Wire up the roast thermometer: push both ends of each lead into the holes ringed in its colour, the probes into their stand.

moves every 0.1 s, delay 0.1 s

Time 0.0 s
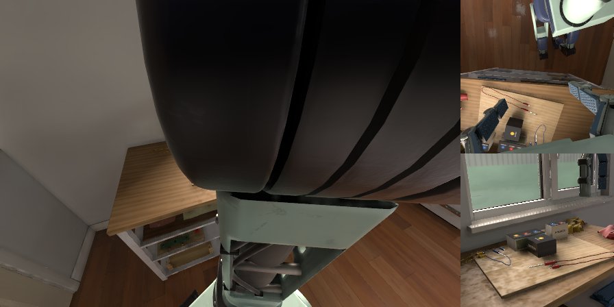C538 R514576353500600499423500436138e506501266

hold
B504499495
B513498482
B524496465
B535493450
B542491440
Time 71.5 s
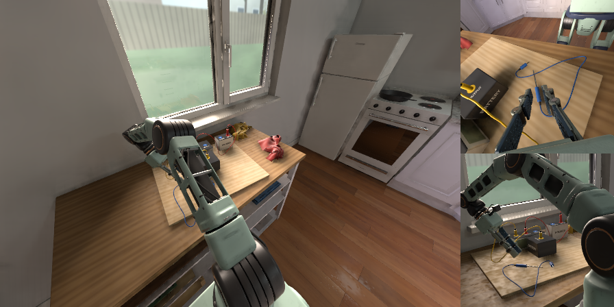C538 R444639380564575483474500404026e462553339

R507520501e505507508
R503520501500501500500e500509505
R501516500
R500508500
R500502500
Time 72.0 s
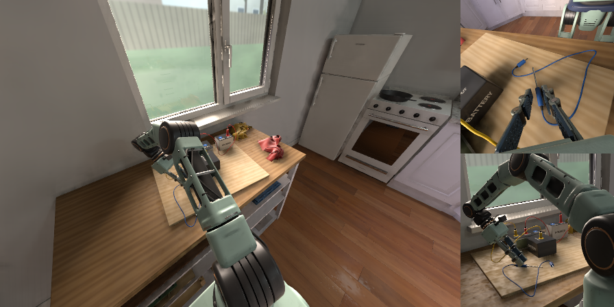C538 R447648380564575482473500404026e463556342

hold
hold
hold
R499502499
R499504499500499501500
R499506499
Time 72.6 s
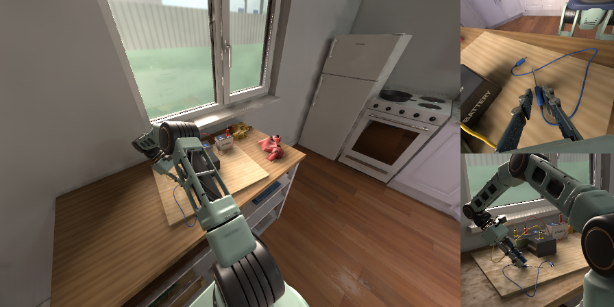C538 R446649379563576483473500404026e463556342

R500505500
R500500500
hold
hold
hold
hold
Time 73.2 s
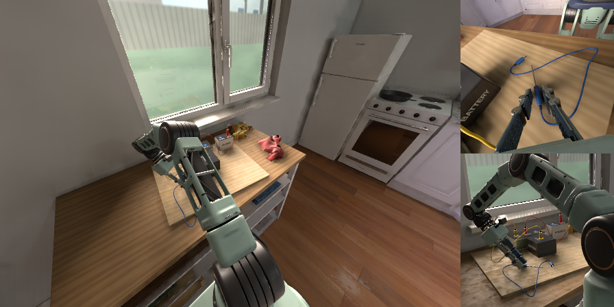C538 R446649379563576483473500404026e463556342

hold
R500501500500500500474
R500502500
hold
hold
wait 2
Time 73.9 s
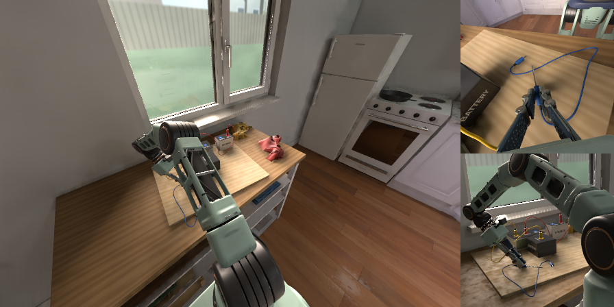C538 R446650379563576483473500404012e463556342

hold
R501491500502501504500
R504479500505503509500
R511467501507504513500
R518462502508504514500
R526461504508504514500
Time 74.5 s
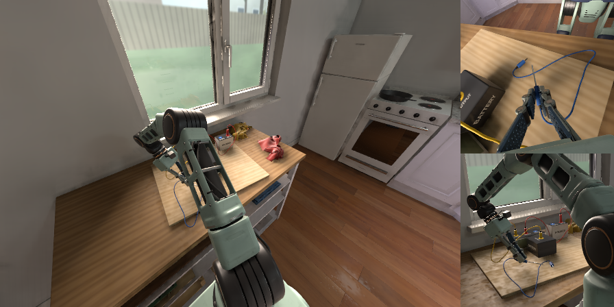C538 R450640379551585487469504405012e476537336

R532464505508504514500
R536467509507504514500
R538469512507505514500
R538472516508505515500
R538474520508504514500
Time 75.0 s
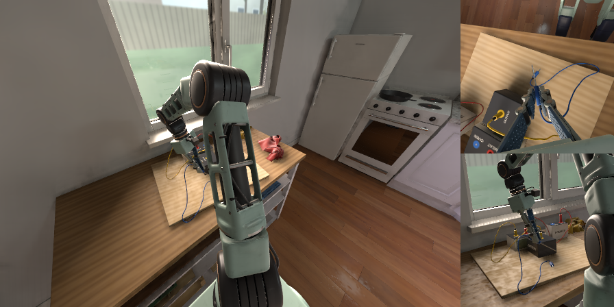C538 R468622384525597499460509409012e499515318

R537475524508504514500
R535477528508504514500
R533479532509504514500e526495488
R530481536509504514500
R526482540509504514500
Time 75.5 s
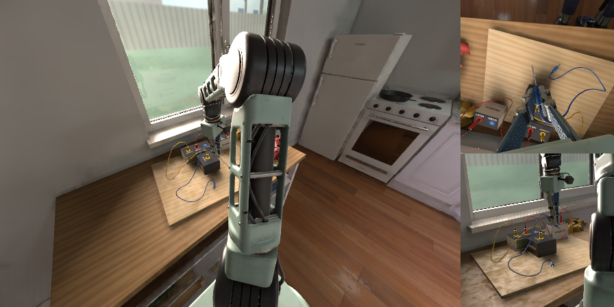C538 R487609399498599514450511414012e514511310

R520484544509504514500
R515486547509505514500
R511488548509505514500
R506490549509504515500
R501492550509504515500
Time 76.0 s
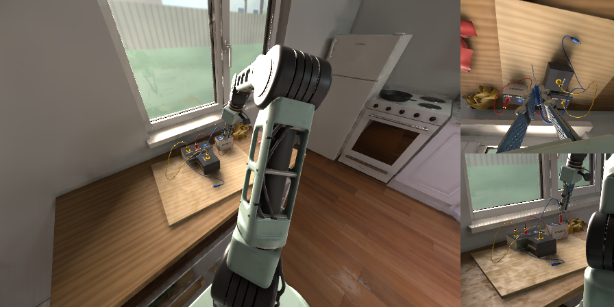C538 R497601423475592530441510420012e525518318

R496494551509504515500
R492496551510504515500
R487500550510505515500
R484504548509505515500
R483509539508504513500
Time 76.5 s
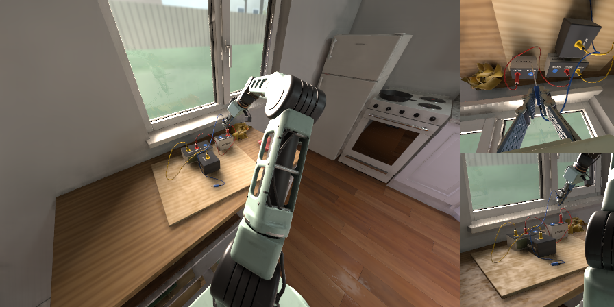C538 R493599451454576547433504426012e533533333

R485514529507503511500
R489515517505502507500
R494514507
R496509501
hold
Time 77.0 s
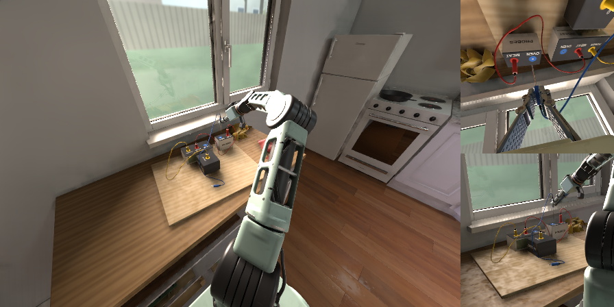C538 R488606462447565554429501429012e537541339

hold
hold
R498501499
R496503498
R497506498
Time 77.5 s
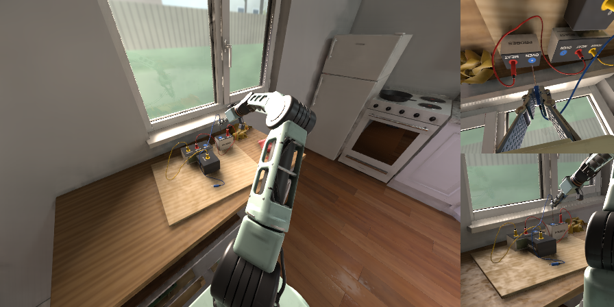C538 R487607462447565554430502429012e536541339

R499509499
R500509500
R500508501
R500508500
R500508500
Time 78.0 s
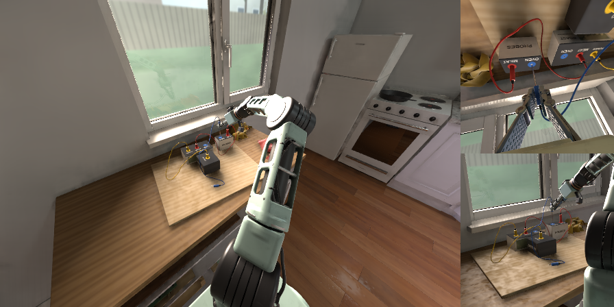C538 R487612461447565554430502429012e537543340

R500505500
hold
hold
R500502499
R500511500499500500500
R500522500
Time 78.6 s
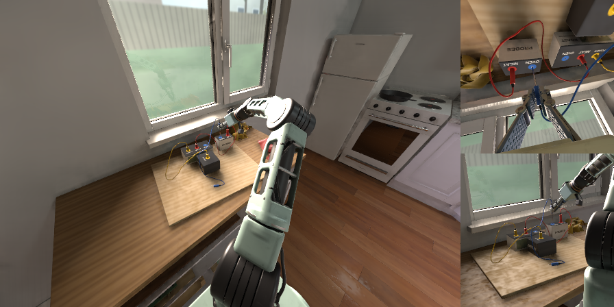C538 R487614461447565554430502429012e538544341

R500527500
R500526500
R500527500
R500528500
R500521499498500499500
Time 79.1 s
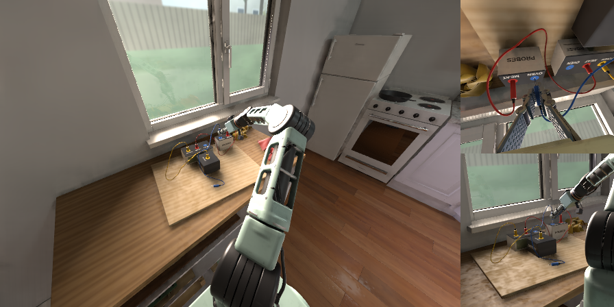C538 R487625462446564555430501429012e540550343

R500516499
hold
hold
R500503500
R500499500499500499500
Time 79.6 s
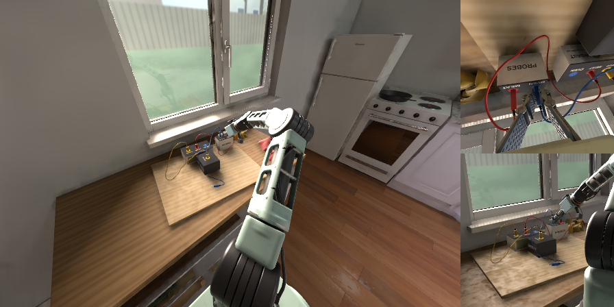C538 R487629462446565554429501429012e540551344

R500498500500500500500
hold
hold
R500499500500500500514
hold
